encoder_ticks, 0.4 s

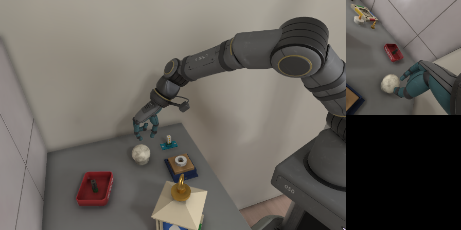R joints 26 42 -43 91 -103 -50 91, 400 -399 96, 0 0 -100, 96 -29 0, 12, tips 13 22 104, 13 57 105, 5 36 62. Torso joints 518. Base. Camera 672 115 580, -48 -66 -58, -81 59 -1
2349,2528,1557,3089,874,1482,3080,12,13,22,104,13,57,105,5,36,62,518,0,0,2048

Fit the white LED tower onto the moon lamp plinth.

2425,2489,1542,3190,894,1441,2934,12,13,22,104,13,57,105,5,37,62,518,0,0,2048
